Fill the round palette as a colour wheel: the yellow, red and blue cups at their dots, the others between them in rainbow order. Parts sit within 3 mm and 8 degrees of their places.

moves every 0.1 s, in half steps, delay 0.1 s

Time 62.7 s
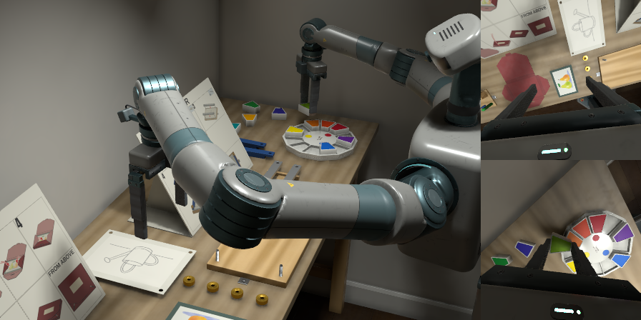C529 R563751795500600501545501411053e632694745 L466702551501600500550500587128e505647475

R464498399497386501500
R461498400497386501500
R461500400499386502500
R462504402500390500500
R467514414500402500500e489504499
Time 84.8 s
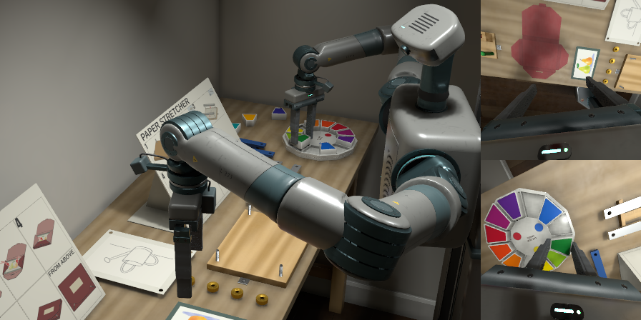C529 R556760755500600500422500437053e639676766 L483702509501600500509500600128e548648456

hold
hold
hold
hold
hold
R502476501
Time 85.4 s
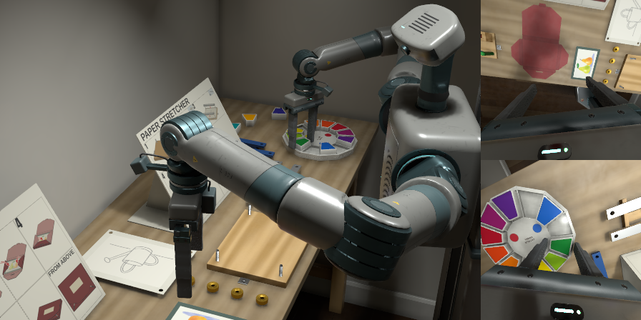C529 R556763755500600500422500437068e638676766 L483702509501600500509500600128e548648456

R498454504500502500497
R477442515500512500500
R451448531500526500500
R416464551500544500500
R390476567500558500500
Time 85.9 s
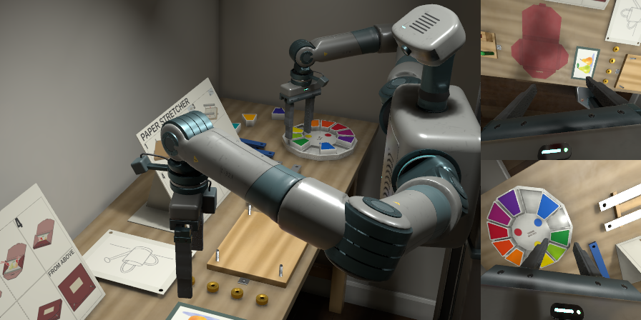C529 R551755758500600500417500444065e637677766 L483702509500600500509499600128e548648456

R374486575500566500500
R370492580502570501500
R370496580502570501500
R369498582502570501500
R369504582502570501500e356540496
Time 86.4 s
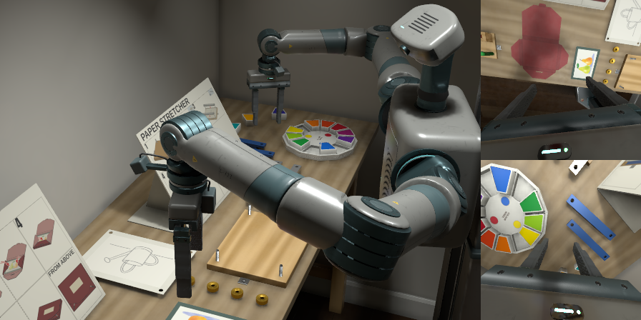C529 R526752773500600499401500486065e614684770 L483702509501600500509500600128e548648456

R370510580502568501500
R385528572504562500500
R405540559504552500500
R440536539504534500500
hold
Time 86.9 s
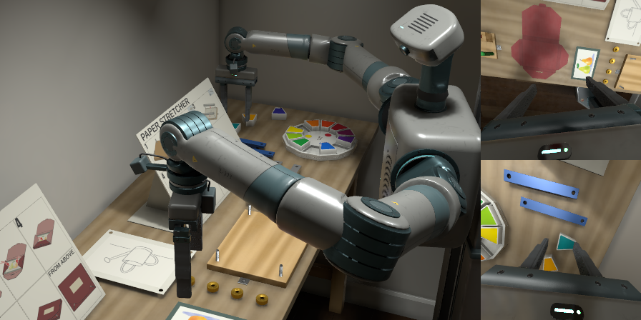C529 R502757787501600499404501528065e587692768 L483702509501600500509500600128e549648456

hold
R501500503
hold
hold
R500516500
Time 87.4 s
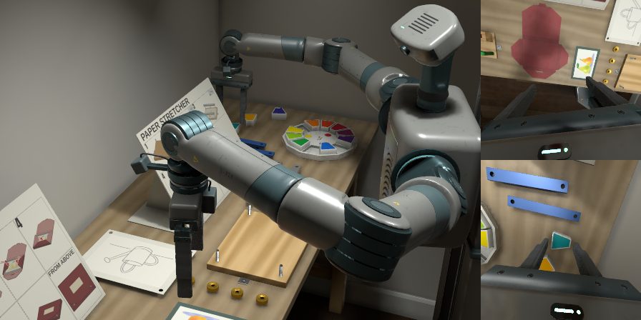C529 R500759789500600500406500533065e582693767 L483702509500600500509500600128e549648456

R500530500
R500538500
R501532498
R501520498
hold
